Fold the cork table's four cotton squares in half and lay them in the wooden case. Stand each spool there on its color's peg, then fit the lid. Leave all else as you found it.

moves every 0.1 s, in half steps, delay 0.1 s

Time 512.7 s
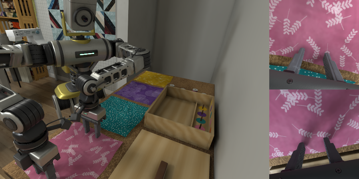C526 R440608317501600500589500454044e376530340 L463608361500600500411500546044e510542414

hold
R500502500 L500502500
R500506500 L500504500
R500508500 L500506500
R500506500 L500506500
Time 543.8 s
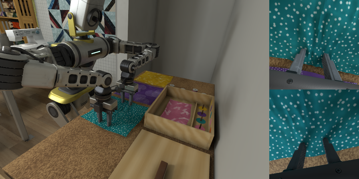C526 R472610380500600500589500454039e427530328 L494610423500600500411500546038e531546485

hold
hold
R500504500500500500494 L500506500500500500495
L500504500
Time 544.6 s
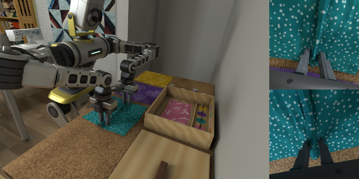C526 R472610380500600500589500454022e428530328 L494610423500600500411500546022e531546485

R500504498500500500495 L502504500500500500494
hold
R500504500500500500496 L502504500500500500497
hold
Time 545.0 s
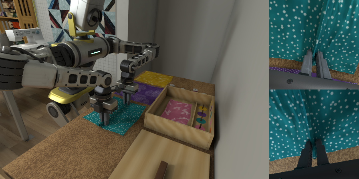C526 R472610380500600500589500454011e427530328 L494610423500600500411500547011e531546485

R500504500500500500495 L500504500500500500495
L500506500
hold
hold
L500504500
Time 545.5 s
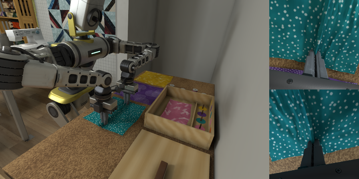C526 R471610380500600500589500454002e428530328 L494610423500600499411500547002e531546485

R500506498
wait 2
R500498498 L500496500502500500500
R500490498 L500488500
R500478500 L500478500
R500472500 L500472500
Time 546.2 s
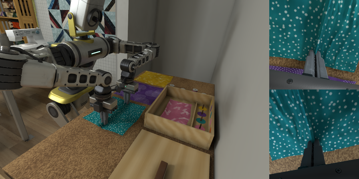C526 R471608380500600500589500454002e427530328 L494608423500600500412500547002e531546485

R500468500 L500468500
R500462498500500502500 L500464500
R500458500 L500458500
R502454498 L500452500502498500500
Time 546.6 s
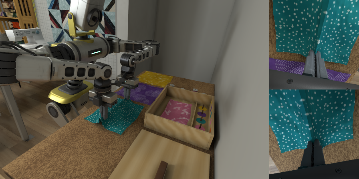C526 R472601380500600500589500454002e425528328 L494601423500600500411500547002e531542485

R502450498 L502450500
R502448500e489476505 L502448500
R504446500500500498500e487474507 L502446500498500498500
R504446498498498498500 L502446500
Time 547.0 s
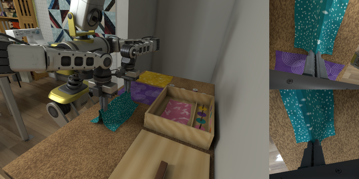C526 R472590380500600500589500454002e422524329 L495589423500600501411500546002e531536485

R504448498498498498500 L504448500498498496500
R506450501498500498500 L506450501498498496500
R508454501498500496500 L508454501
R512458501498500496500 L510458501498500496500e495470507
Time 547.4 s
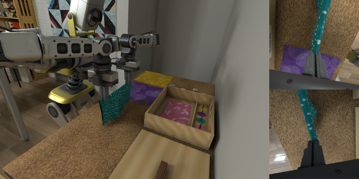C526 R473578380502600499589497454002e420519330 L495578423503600499411503545002e530530486

R520460500496500496500 L518460500498500496500
R528460499496500496500 L526460499496500496500
R534464500496500496500 L534464500496500496500
R536468500497500494500 L538468500497500494500
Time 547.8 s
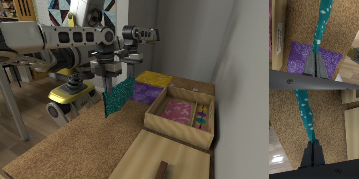C526 R478569380506600497589494455002e421515332 L500569424506600497411506545002e529525488

R538472500 L538472500499500494500
R538476500498500496500e521478512 L538474500499500494500
R534480500498500496500 L534480500497500494500
R530484499497500494500 L530484499
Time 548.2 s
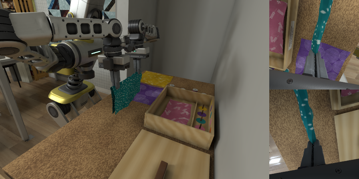C526 R486563380509599495589490455002e426511334 L508563424510599496411511545002e529522491

R526488499 L526488499498500496500
R522492501498500496500 L522490501
R512494499 L512494501498500498500
R504498500 L504498500
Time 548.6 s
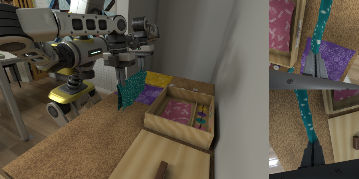C526 R491561380512599494588486455002e429509336 L513561424512599495412513545002e529522493

hold
hold
hold
R502500500
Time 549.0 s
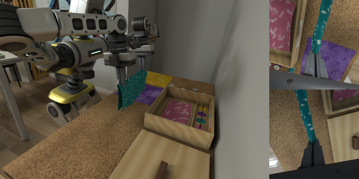C526 R491561380512599494588486455002e430509336 L514561424512599494412514545002e529522494

R510498499 L510500499
R520498500498498500500 L520500500
R528498503498498498500 L528500503498498498500
R532498504 L534498504
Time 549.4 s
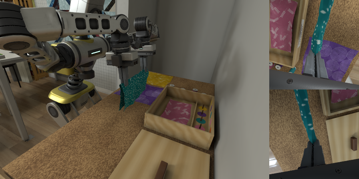C526 R494561380513599493589486456002e431508337 L516561424513599494412514545002e529522494

R538496502498500496500 L540498503498500496500
R544498503 L544498503
R550498504498500496500 L550498502498500496500
R554498502498500496500e534492520 L554498502496500496500
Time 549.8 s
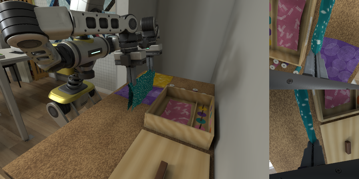C526 R503560381515599492588483456002e437508339 L525560424515599493412516544002e530523497

R560498501497500494500e535490524 L560498501496500496500
R564498501497500494500 L564498501497500494500
R566500500496500496500 L568498500e499498508
R571500498499500494500 L570500500499500494500
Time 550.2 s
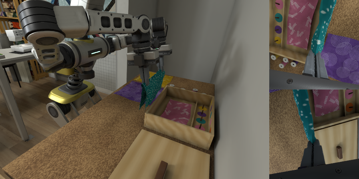C526 R516560381518598490588480456002e446506344 L538560425518598491412521544002e530525499

R573500498499500494500 L573500498497500494500
R575502498497500494500 L575502498497500494500
R577504499497500494500 L577502499497500494500
R577504497497500494500 L575504496497500494500
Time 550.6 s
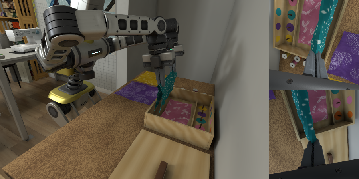C526 R532560381522597489587476457002e456508351 L555560425522597489413525543002e530525499

R573506494497500494500 L571506494
R567508494 L567508492498500496500
R560508489498500496500 L560508489499500494500
R552512486498500496500 L552512488
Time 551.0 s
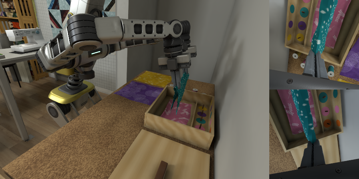C526 R548561379524596487586473457002e466511358 L570561423525596488414528543002e531527495

R542522487498500496500 L542522487498500498500
R536532488 L536532486498500498500e498510484
R530538487498500498500 L532538488
R525540489 L525540489498500498500
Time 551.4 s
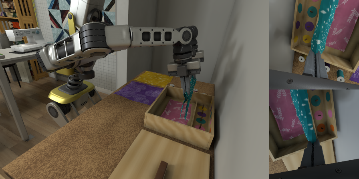C526 R557567377526596487585470457002e472516363 L579567421527596487415530543002e530529490

R521540490 L519540490
R517536494 L517536492
R513532493 L513532493
R511526495 L511526495
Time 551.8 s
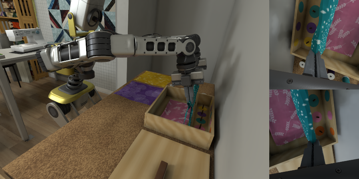C526 R561575375527595486585470457002e476522365 L583575419527595487415530543002e531533487

R506514497 L506514499
hold
R500500500
hold
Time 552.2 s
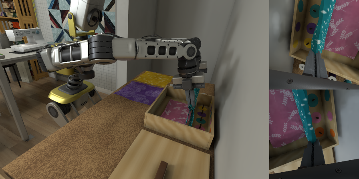C526 R562578374527595486585470457002e477524366 L584578418527595487415530543002e531535486

hold
hold
hold
hold
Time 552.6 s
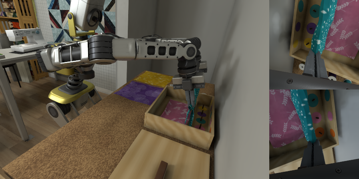C526 R562578374527595486585470457002e477524366 L584578418527595487415530543002e531535486

hold
hold
R498506502 L498506500
R496512502 L496512500
R494518503502500500500 L494518501500500502500
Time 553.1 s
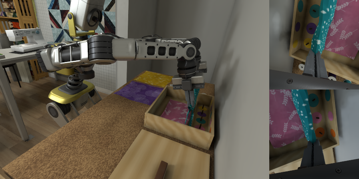C526 R562579374527595486585470457002e477524365 L584579418527595487415530543002e531535486

R489518505502500502500 L489518505502500502500
R481518510502500504500e495496491 L483518510502500504500
R474518513503500506500e493492491 L476518513503500506500
R474518513503502506500 L474518513503500508500
